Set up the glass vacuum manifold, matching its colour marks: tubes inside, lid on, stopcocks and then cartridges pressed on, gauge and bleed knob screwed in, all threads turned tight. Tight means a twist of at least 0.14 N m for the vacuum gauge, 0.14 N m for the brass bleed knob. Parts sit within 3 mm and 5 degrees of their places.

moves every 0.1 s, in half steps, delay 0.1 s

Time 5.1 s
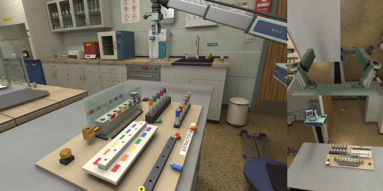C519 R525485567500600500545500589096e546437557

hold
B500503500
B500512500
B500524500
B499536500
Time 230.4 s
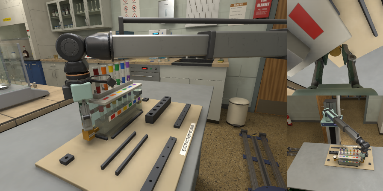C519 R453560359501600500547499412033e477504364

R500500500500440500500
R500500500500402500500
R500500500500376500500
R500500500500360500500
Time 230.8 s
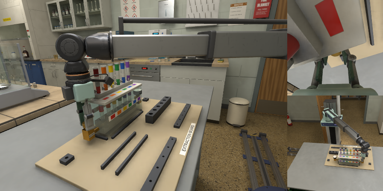C519 R453560359501600500573499431033e477504364

R500500500498352501500
R500500500498348501500
R500500500498348501500
R500500500500348500500
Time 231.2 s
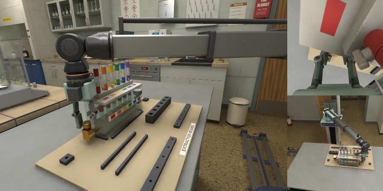C519 R453560359501600500600500503033e477504364

R500500500500348500500
R500500500500348500500
R500500500500348500500
R500500500498348501500
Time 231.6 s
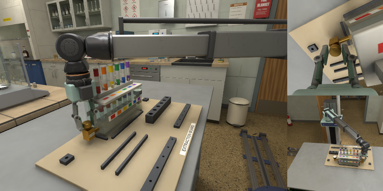C519 R453560359501600500567500575033e477504364

R500500500498348501500
R500500500498348501500
R500500500501352502500
R500500500501372502500
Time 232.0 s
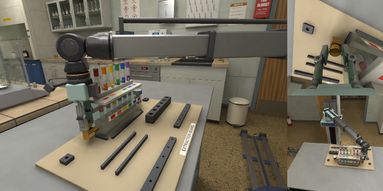C519 R453560359500600499492501600033e477504364

R500500500500400500467
R500500500500436500500
hold
hold
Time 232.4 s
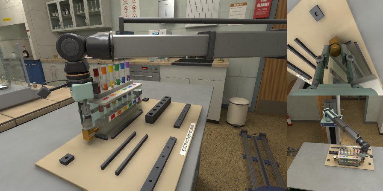C519 R453560359500600500443500582026e477504364

R500500500500502500500
R500500500500530500500
R500500500500566500500
R500500500500604500500
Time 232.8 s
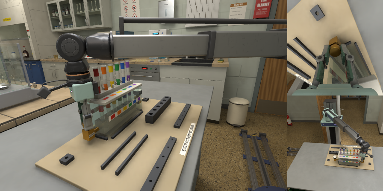C519 R453560359500600500446500584026e477504364

R500500500500634500500
R500500500500652500500
R500500500500660500500
R500500500500662500500
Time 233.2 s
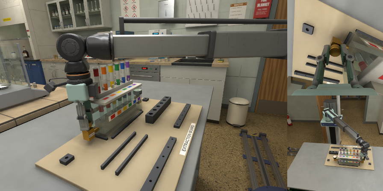C519 R453560360500600500513500599026e477504364

R500500500499664498500
R500500500499664498500
R500500500499664498500
R500500500499664498500
